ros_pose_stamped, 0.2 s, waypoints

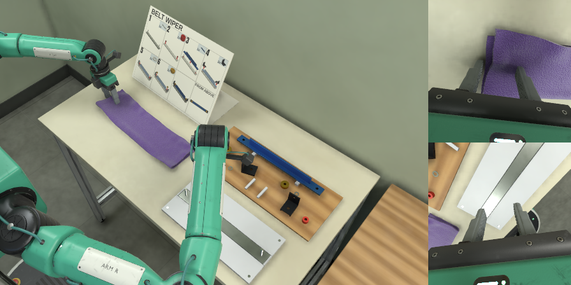R 502 -421 166, 0 -1 -100, -70 -71 0, 46. L 608 213 10, 0 -16 -99, -3 -99 16, 54. Base. Camera 63 -837 1131, 45 42 -79, 67 -74 -1
right_pose: {position: {x: 0.5017, y: -0.4207, z: 0.1661}, orientation: {x: 0.925, y: -0.380, z: 0.001, w: 0.003}}
right_gripper: {position: 0.0456}
left_pose: {position: {x: 0.6080, y: 0.2134, z: 0.0100}, orientation: {x: 0.997, y: -0.016, z: -0.001, w: 0.079}}
left_gripper: {position: 0.0541}
base: {forward: 0.0000, left: 0.0000, turn_left: 0.000}

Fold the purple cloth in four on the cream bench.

right_pose: {position: {x: 0.5023, y: -0.4204, z: 0.1662}, orientation: {x: 0.925, y: -0.380, z: 0.001, w: 0.003}}
left_pose: {position: {x: 0.6081, y: 0.2070, z: 0.0080}, orientation: {x: 0.996, y: -0.016, z: -0.001, w: 0.086}}
left_gripper: {position: 0.0441}
base: {forward: 0.0000, left: -0.0001, turn_left: 0.000}
